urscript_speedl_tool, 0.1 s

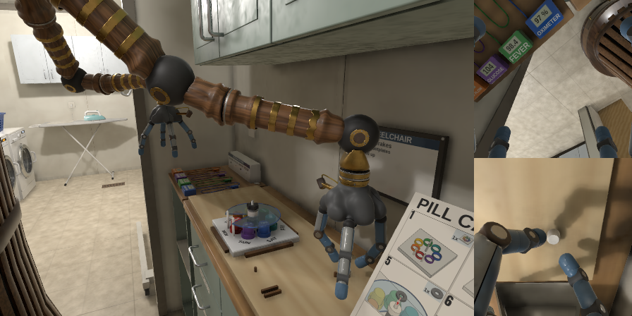R 240 392 576, 0 100 0, 91 0 -43, 30, tips 0 -25 179, 145 0 158, 0 25 178, -145 0 158. L -293 257 1175, 0 100 0, 43 0 -90, 195, tips 0 110 179, 110 0 179, 0 -110 179, -110 0 179. Base. Camera 457, -1 25 97, 100 3 0

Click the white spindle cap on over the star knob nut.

speedl(in_tool([0.003, 0.007, 0.093, 0.01, 0.10, 0.00]), a=5) # right
rq_move(216) # right
set_thumb([0.000, 0.000, 0.000]) # right
set_index([0.000, 0.000, 0.000]) # right
set_middle([0.000, 0.000, 0.000]) # right
set_ring([0.000, 0.000, 0.000]) # right
speedl(in_tool([0.000, 0.000, 0.000, 0.00, 0.00, 0.00]), a=5) # left
rq_move(0) # left
set_thumb([0.000, 0.000, 0.000]) # left
set_index([0.000, 0.000, 0.000]) # left
set_middle([0.000, 0.000, 0.000]) # left
set_ring([0.000, 0.000, 0.000]) # left
set_base([0.000, 0.000, 0.00])
